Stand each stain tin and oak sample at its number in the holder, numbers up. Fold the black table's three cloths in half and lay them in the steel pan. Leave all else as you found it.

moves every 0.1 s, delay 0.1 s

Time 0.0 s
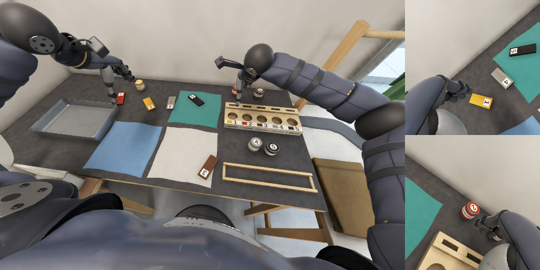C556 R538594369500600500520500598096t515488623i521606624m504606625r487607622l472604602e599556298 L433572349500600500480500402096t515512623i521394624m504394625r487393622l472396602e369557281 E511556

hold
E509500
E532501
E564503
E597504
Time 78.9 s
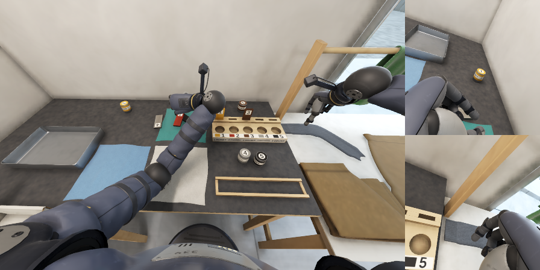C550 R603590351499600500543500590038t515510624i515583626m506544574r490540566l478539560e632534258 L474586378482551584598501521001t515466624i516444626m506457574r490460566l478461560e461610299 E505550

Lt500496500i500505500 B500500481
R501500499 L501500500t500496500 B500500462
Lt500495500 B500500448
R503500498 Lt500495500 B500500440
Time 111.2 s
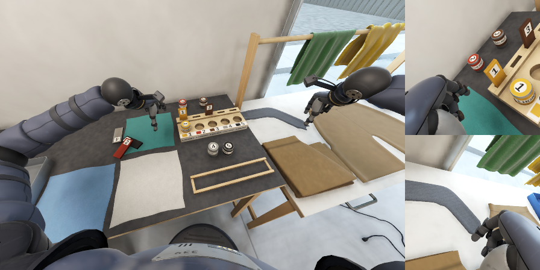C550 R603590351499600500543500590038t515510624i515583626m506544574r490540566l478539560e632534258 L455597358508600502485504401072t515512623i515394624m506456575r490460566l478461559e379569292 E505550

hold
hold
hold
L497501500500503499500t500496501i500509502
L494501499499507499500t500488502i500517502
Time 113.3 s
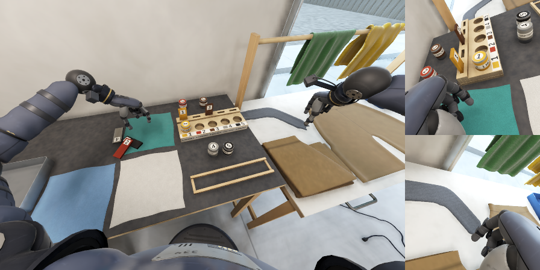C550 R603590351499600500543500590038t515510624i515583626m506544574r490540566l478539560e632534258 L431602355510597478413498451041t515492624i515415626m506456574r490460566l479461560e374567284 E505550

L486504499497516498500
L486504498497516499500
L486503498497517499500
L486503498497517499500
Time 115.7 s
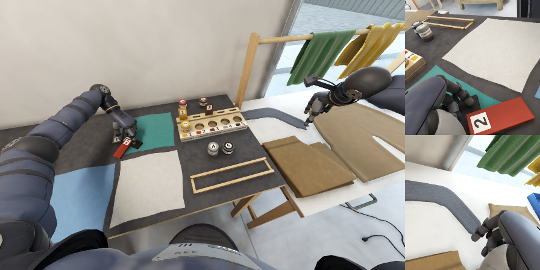C550 R603590351499600500543500590038t515510624i515583626m506544574r490540566l478539560e632534258 L411626351489595469406500533041t515492624i515415626m506456574r490460566l479461560e389575300 E505550

L500503500
hold
hold
hold
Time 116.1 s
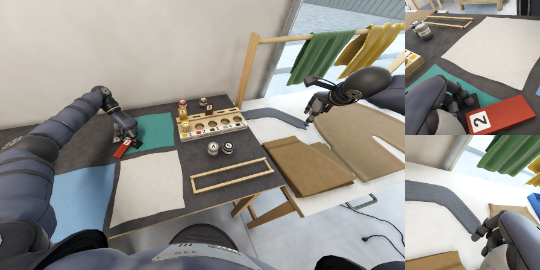C550 R603590351499600500543500590038t515510624i515583626m506544574r490540566l478539560e632534258 L411626351490595469406500533041t515492624i515415626m506456574r490460566l479461560e389575300 E505550

hold
hold
hold
hold
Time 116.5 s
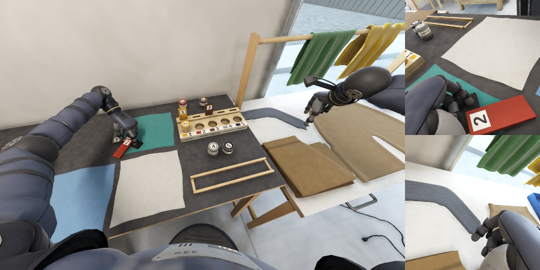C550 R603590351499600500543500590038t515510624i515583626m506544574r490540566l478539560e632534258 L411626351490595469406500533041t515492624i515415626m506456574r490460566l479461560e389575300 E505550

hold
hold
hold
hold
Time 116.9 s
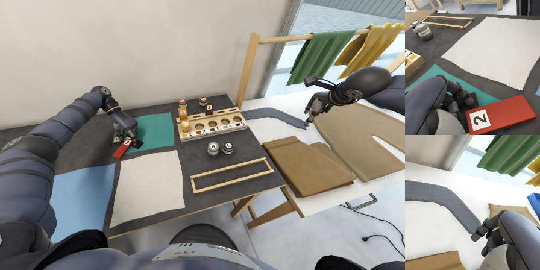C550 R603590351499600500543500590038t515510624i515583626m506544574r490540566l478539560e632534258 L411626351490595469406500533041t515492624i515415626m506456574r490460566l479461560e389575300 E505550

hold
hold
hold
hold
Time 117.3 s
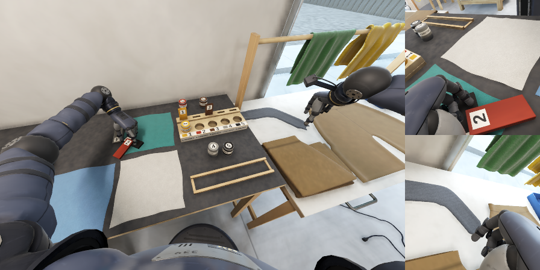C550 R603590351499600500543500590038t515510624i515583626m506544574r490540566l478539560e632534258 L411626351490595469406500533041t515492624i515415626m506456574r490460566l479461560e389575300 E505550

hold
hold
hold
hold
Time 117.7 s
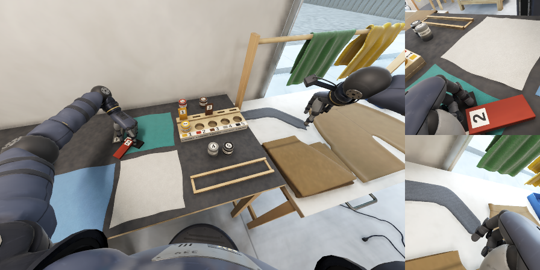C550 R603590351499600500543500590038t515510624i515583626m506544574r490540566l478539560e632534258 L411626351490595469406500533041t515492624i515415626m506456574r490460566l479461560e389575300 E505550

hold
hold
hold
hold
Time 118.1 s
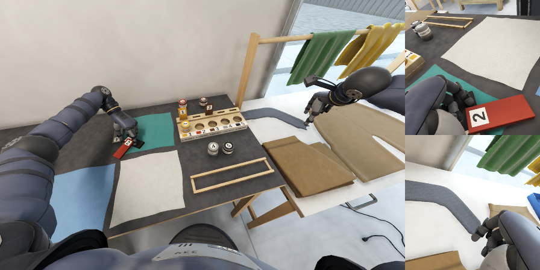C550 R603590351499600500543500590038t515510624i515583626m506544574r490540566l478539560e632534258 L411626351490595469406500533041t515492624i515415626m506456574r490460566l479461560e389575300 E505550

hold
hold
hold
hold
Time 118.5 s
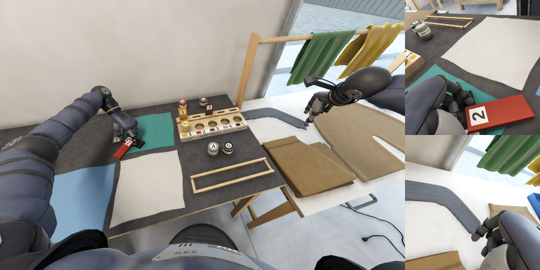C550 R603590351499600500543500590038t515510624i515583626m506544574r490540566l478539560e632534258 L411626351490595469406500533041t515492624i515415626m506456574r490460566l479461560e389575300 E505550

hold
hold
hold
hold
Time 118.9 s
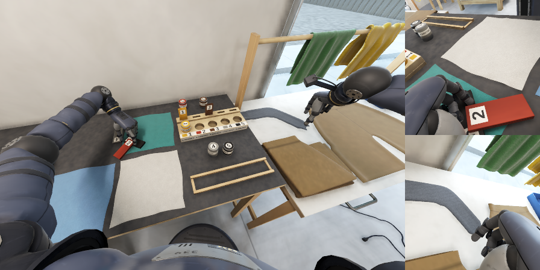C550 R603590351499600500543500590038t515510624i515583626m506544574r490540566l478539560e632534258 L411626351490595469406500533041t515492624i515415626m506456574r490460566l479461560e389575300 E505550

hold
hold
hold
hold
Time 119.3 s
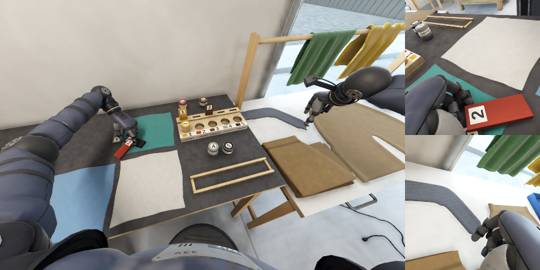C550 R603590351499600500543500590038t515510624i515583626m506544574r490540566l478539560e632534258 L411626351490595469406500533041t515492624i515415626m506456574r490460566l479461560e389575300 E505550

hold
hold
hold
hold
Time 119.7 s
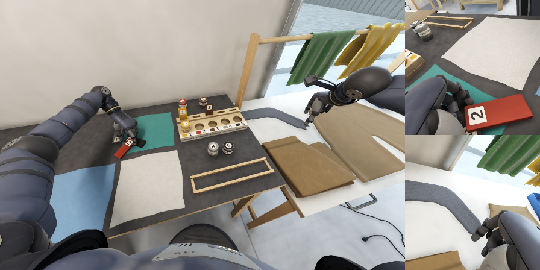C550 R603590351499600500543500590038t515510624i515583626m506544574r490540566l478539560e632534258 L411626351490595469406500533041t515492624i515415626m506456574r490460566l479461560e389575300 E505550

hold
hold
hold
hold
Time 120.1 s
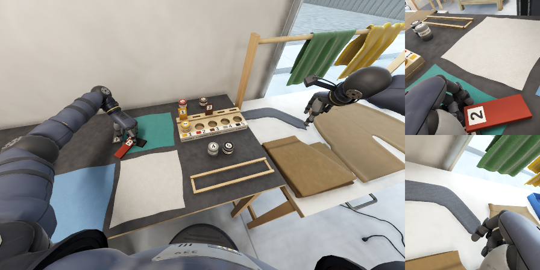C550 R603590351499600500543500590038t515510624i515583626m506544574r490540566l478539560e632534258 L411626351490595469406500533041t515492624i515415626m506456574r490460566l479461560e389575300 E505550

hold
hold
hold
hold
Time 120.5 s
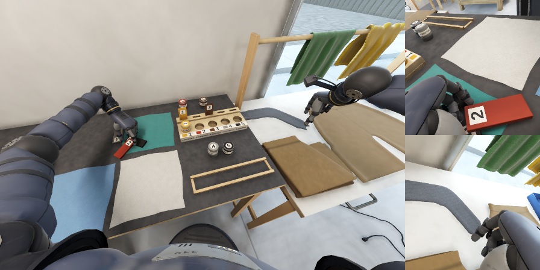C550 R603590351499600500543500590038t515510624i515583626m506544574r490540566l478539560e632534258 L411626351490595469406500533041t515492624i515415626m506456574r490460566l479461560e389575300 E505550

hold
hold
hold
hold
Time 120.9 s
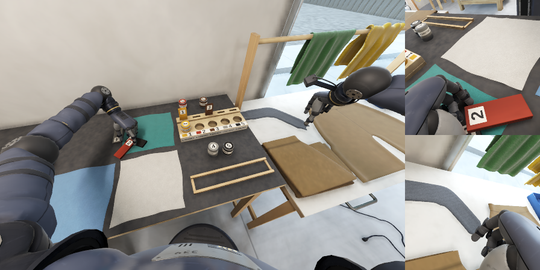C550 R603590351499600500543500590038t515510624i515583626m506544574r490540566l478539560e632534258 L411626351490595469406500533041t515492624i515415626m506456574r490460566l479461560e389575300 E505550

hold
hold
hold
hold
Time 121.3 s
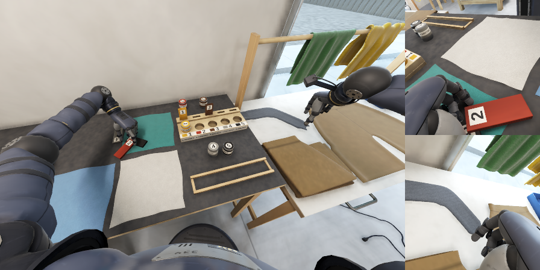C550 R603590351499600500543500590038t515510624i515583626m506544574r490540566l478539560e632534258 L411626351490595469406500533041t515492624i515415626m506456574r490460566l479461560e389575300 E505550

hold
hold
hold
Lt500496500i500502500
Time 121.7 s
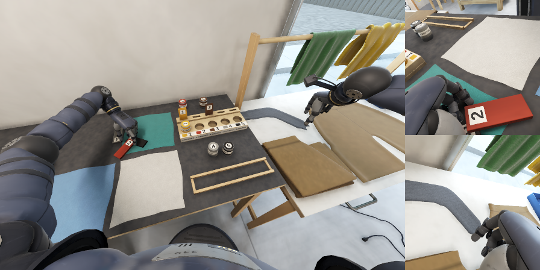C550 R603590351499600500543500590038t515510624i515583626m506544574r490540566l478539560e632534258 L411626351490595469406500533041t515492624i515415626m506456574r490460566l479461560e389575300 E505550

Lt500493500i500504500
Li500504500
Lt500496500i500505500
Lt500497500i500505500
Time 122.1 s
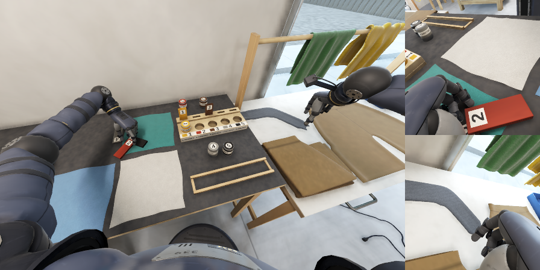C550 R603590351499600500543500590038t515510624i515583626m506544574r490540566l478539560e632534258 L411626351490595469406500533033t515485624i515419626m506456574r490460566l479461560e389575300 E505550

Lt500497500i500505500
Lt500497500i500505500
Lt500496500i500505500
Lt500496500i500506500
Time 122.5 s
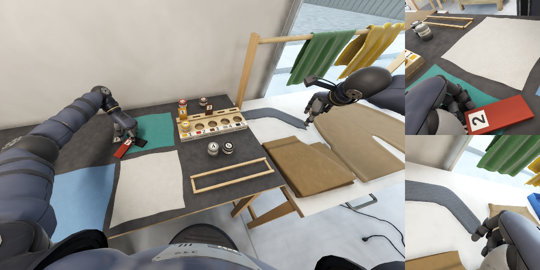C550 R603590351499600500543500590038t515510624i515583626m506544574r490540566l478539560e632534258 L411626351490595469406500533027t515482624i515425626m506456574r490460566l479461560e389575300 E505550

Lt500496500i500506500
Lt500496500i500506500
Lt500496499i500505499
Lt501489498i501511497m500500497r500500498l500499498
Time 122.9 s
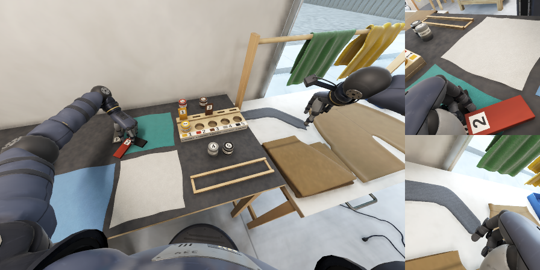C550 R603590351499600500543500590038t515510624i515583626m506544574r490540566l478539560e632534258 L411626351490595469406500533023t515480625i515428626m506456574r490460566l479461560e389575300 E505550

Lt501483496i502517495r500500497l501500497
Lt501482496m500500497l501500497
Lt501481496i502517496m500500497r500500497l501500497
Lt501482496m500500497r500500497
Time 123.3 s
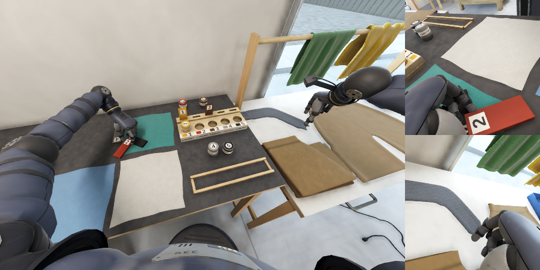C550 R603590351499600500543500590038t515510624i515583626m506544574r490540566l478539560e632534258 L411626351490595469406500533021t515479624i516430625m506456570r490460563l479461556e389575300 E505550

Lm500500497l500500498
Lm500500497r500500497l500500498
hold
Lm500500497r500499497l500499498
L500498499
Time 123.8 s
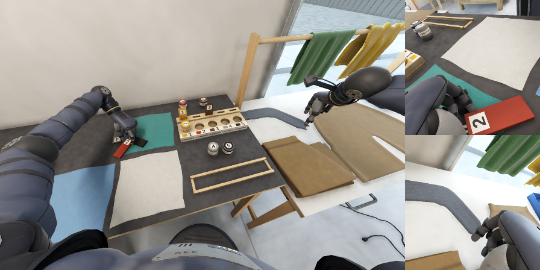C550 R603590351499600500543500590038t515510624i515583626m506544574r490540566l478539560e632534258 L411626351490595469406500533021t515479624i516430625m506456566r490460559l479460553e389575300 E505550

L500494498m500500497l500499498
L500489497m500499498r499499498
L500486496500500500500t501484497i501515496l500499499
L501482495
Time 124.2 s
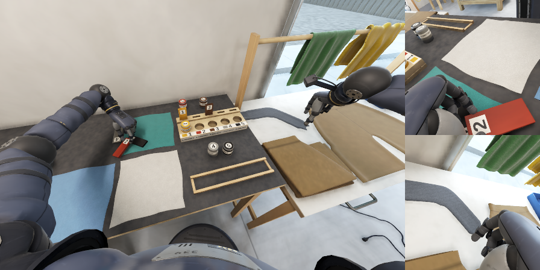C550 R603590351499600500543500590038t515510624i515583626m506544574r490540566l478539560e632534258 L411623350489595469406500533016t515475624i516434625m506455563r490459557l478459551e387573299 E505550

L501482495t503483496r500498499
L501485496
L501489497e496493498
L500494499e497493499
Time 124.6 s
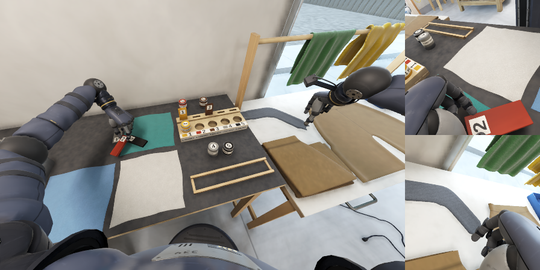C550 R603590351499600500543500590038t515510624i515583626m506544574r490540566l478539560e632534258 L412616348489595470406500533016t515476624i515435625m506455563r490457556l478459551e384571297 E505550

hold
hold
hold
L498500500500499500500
L494500499500497501500
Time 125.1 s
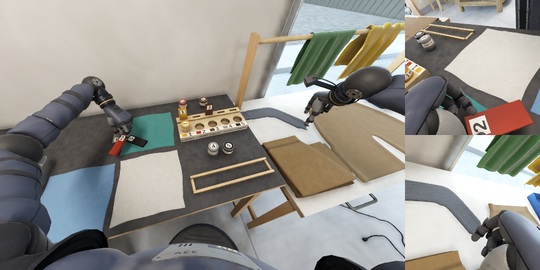C550 R603589351499600500543500590038t515510624i515583626m506544574r490540566l478539560e632534258 L412615348489595470406500533016t515476624i515435625m506455563r490457556l478459551e384570297 E505550

L490500499500494501500
L489500499500493501500
L487501499500492502500
L485501499500492502500
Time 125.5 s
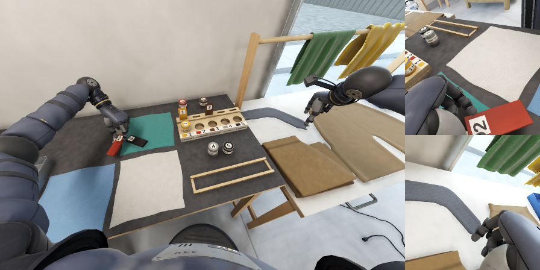C550 R603589351499600500543500590038t515510624i515583626m506544574r490540566l478539560e632534258 L407615347491594469403499524016t515476624i515435625m506455563r490457556l478459551e382570294 E505550

L485501499500492502500
L485501499500491502500
L485501499500491502500
L485500499500491502500
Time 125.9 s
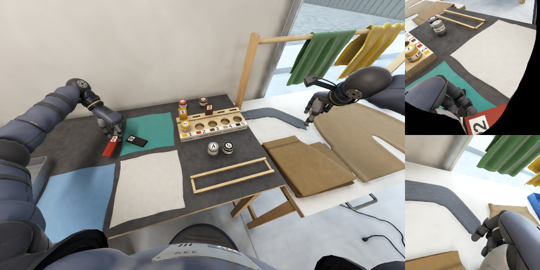C550 R603589351499600500543500590038t515510624i515583626m506544574r490540566l478539560e632534258 L401616347492594467401495511016t515476624i515435625m506455563r490457556l478459551e379569291 E505550

L485501499500492502500
L484502499500492502500
L484503498500491502500
L485503498500491502500t503482495i502512497
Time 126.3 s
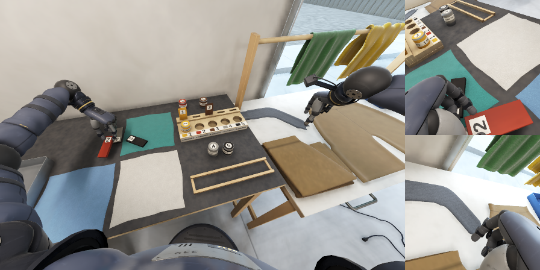C550 R603590351499600500543500590038t515510624i515583626m506544574r490540566l478539560e632534258 L394616347494594466400493498016t515476624i515435625m506455563r490457556l478459551e376568288 E505550

L484504498500491502500
L484504499500491502500
L484503499500492502500
L484503499500492502500
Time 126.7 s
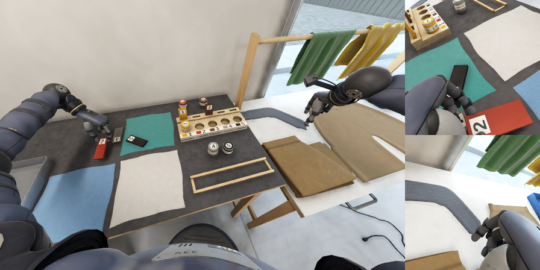C550 R603589351499600500543500590038t515510624i515583626m506544574r490540566l478539560e632534258 L387618346496594465402490485016t515475624i515434625m506455563r490457556l478459551e374568285 E505550

L484504498500491502500
L485504498500491502500
L485504499500492502500
L486505499500493502500
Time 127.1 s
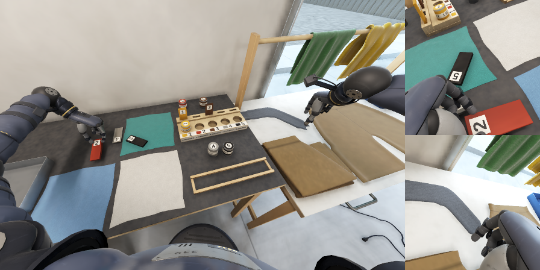C550 R603589351499600500543500590038t515510624i515583626m506544574r490540566l478539560e632534258 L380620345498594465405487472016t515475624i515434625m506455563r490457556l478459551e373567283 E505550

L489508499500496501500
L492510498500498500500
L495509499
L496507499
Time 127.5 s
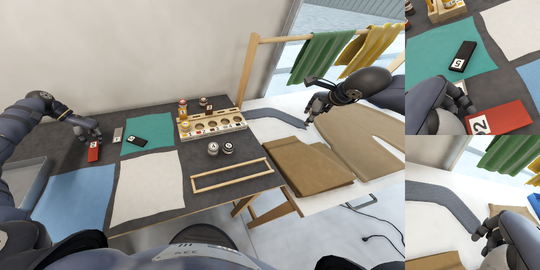C550 R603589351499600500543500590038t515510624i515583626m506544574r490540566l478539560e632534258 L376624345499593464407486466016t515475624i515434625m506455563r490457556l478459551e373568282 E505550

hold
L500501500
hold
hold
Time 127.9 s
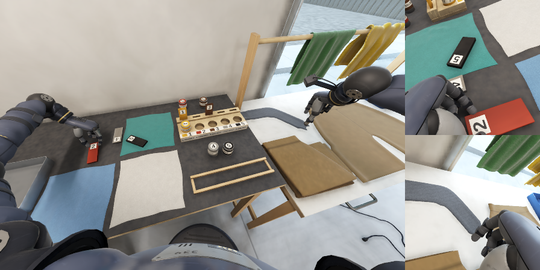C550 R603589351499600500543500590038t515510624i515583626m506544574r490540566l478539560e632534258 L375625345499593465407486466016t515475624i515434625m506455563r490457556l478459551e373569283 E505550

L500500500
L500501500
L500503500
L500504500
L500504500
L500504499t503486496i501511497
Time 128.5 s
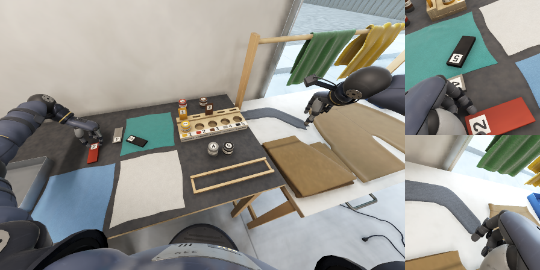C550 R603589351499600500543500590038t515510624i515583626m506544574r490540566l478539560e632534258 L375626345499594465407486466016t515475624i515434625m506455563r490457556l478459551e373569283 E505550

L500504499t503491498i501506499
L499503500t502493498i500504499
L500503500
L500504500501499500500r500500501
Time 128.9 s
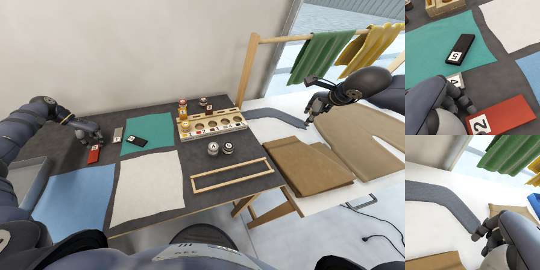C550 R603589351499600500543500590038t515510624i515583626m506544574r490540566l478539560e632534258 L375628345499593465407486466017t516475624i515433625m506455563r490457556l478459551e374570283 E505550

L500504500t499494499i501507499
L500500500500500500500t499492499i502509498
Lt500491498i502510497
Lt500490498r500500499
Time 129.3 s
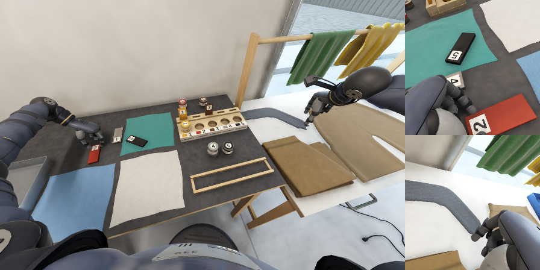C550 R603590351499600500543500590038t515510624i515583626m506544574r490540566l478539560e632534258 L375628345499594465407486466017t516476624i515434625m506455563r490457557l478459551e373570283 E505550

Lt500488498i501510498
Lt500487497
hold
Lt500490498i501509498
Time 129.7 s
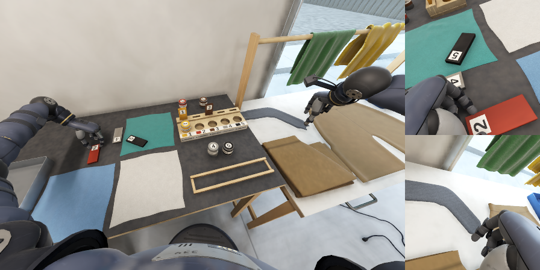C550 R603589351499600500543500590038t515510624i515583626m506544574r490540566l478539560e632534258 L375628345499594465407486466017t516476624i515434625m506455563r490457556l478459551e373570283 E505550

Lt500496499i500504499
Lt500501500i500500499
Lt500502500i500498500
Lt500504500i500497500
Lt500505500i500496500
Lt499512500i500490500m500501504r500501504l500500502
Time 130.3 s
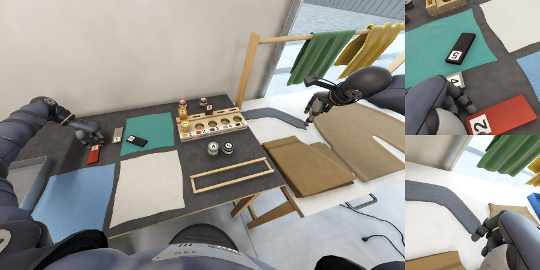C550 R603589351499600500543500590038t515510624i515583626m506544574r490540566l478539560e632534258 L375628345499594465407486466020t517478624i515431625m506455563r490457556l478459551e373570283 E505550

Lt499517500i500486500m500500506l500501503
Lt499515499i500486500m500500506r500502507l501502506
Lt499505500i499487500m500500506
Lt499499500i499489500m500501505r500500503l500500503
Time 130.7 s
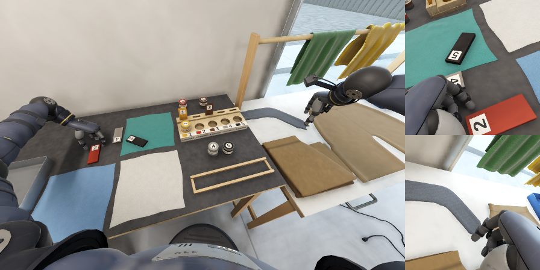C550 R603589351499600500543500590038t515510624i515583626m506544574r490540566l478539560e632534258 L375628345499594465407486466041t516494624i516421625m506455569r490459562l479460556e373570283 E505550

Lt500497500i500490500m500501504r500500502l500500502
Li500490500r500500502l500500502
Lm500500501
Lt500499500i499492500
Li499492500r500501501
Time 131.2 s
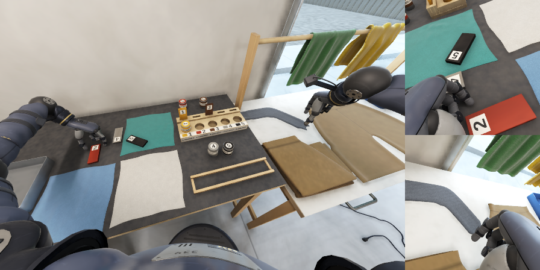C550 R603589351499600500543500590038t515510624i515583626m506544574r490540566l478539560e632534258 L375628345499594465407486466040t515491624i515415626m506456574r490460566l478461559e373570283 E505550

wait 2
L501502500501500500500
L501502500503501500500i499494499
L500502499506501500500
L499502499508501499500
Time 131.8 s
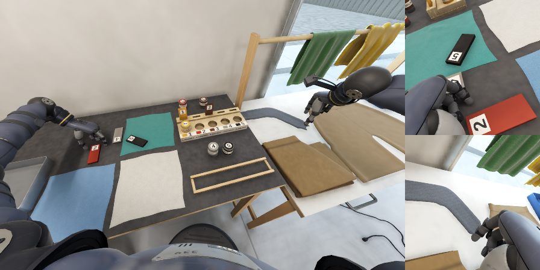C550 R603590351499600500543500590038t515510624i515583626m506544574r490540566l478539560e632534258 L375628345499595470407489466041t515491624i515413625m506456574r490460566l478461559e372569280 E505550

L499501498509502498500i499497500
L499501498510502499500
L498501498510501499500i500503500
L498500498509501498500i501505500
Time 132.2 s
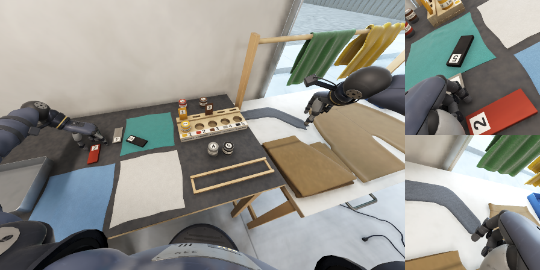C550 R603589351499600500543500590038t515510624i515583626m506544574r490540566l478539560e632534258 L374629344501599484406495467043t515491624i514410625m506456574r490460566l478461559e368568273 E505550

L499501498507501498500i501505500
L500503499505501499500
hold
hold
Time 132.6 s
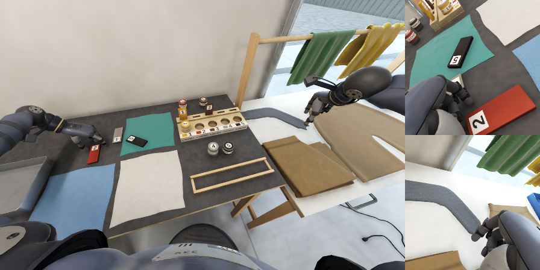C550 R603589351499600500543500590038t515510624i515583626m506544574r490540566l478539560e632534258 L374629344502600492405500468040t515491624i515415625m506456574r490460566l478461559e367567270 E505550

hold
Li499501500
Lt500495500i500506500
hold
L499502500
Lt500496500i500505500
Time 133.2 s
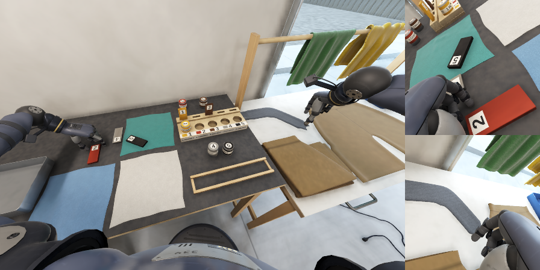C550 R603590351499600500543500590038t515510624i515583626m506544574r490540566l478539560e632534258 L374629344503600491405500468035t515487624i515418625m506456574r490460566l478461559e367567270 E505550

hold
Li500505500
Lt500496500i500505500
Lt500496500i500505500
Lt500496500i500505500
Lt500496500i500500501
Lt500496500
Lt500496500i500499500
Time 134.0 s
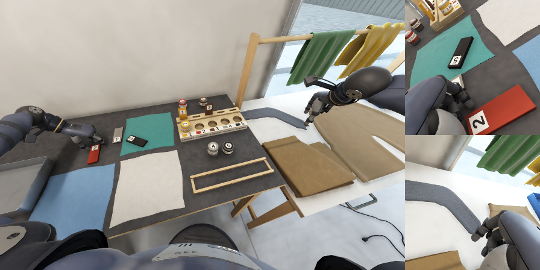C550 R603590351499600500543500590038t515510624i515583626m506544574r490540566l478539560e632534258 L374629344503600492405500468029t515482624i515421626m506456574r490460566l478461559e367567270 E505550

Lt500496500
hold
L500502500t500497500
Lt500496500
hold
Lt500496500
Lt500496500
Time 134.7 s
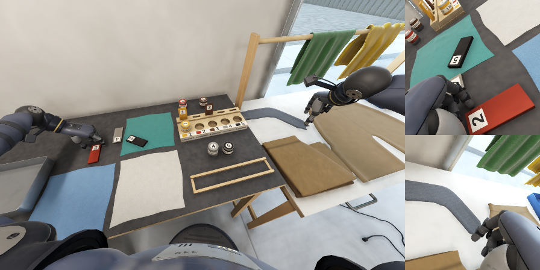C550 R603589351499600500543500590038t515510624i515583626m506544574r490540566l478539560e632534258 L374629344502600491405499468026t515479625i515419625m506456574r490460566l478461559e367567270 E505550

Lt500499500
Lt500496499i500505500r500500499
Lt500492498i501508499m500500497r500500497l501500498
hold
Li500507499m500500497r500500497l501500497
Li500507500m500500497r500500497
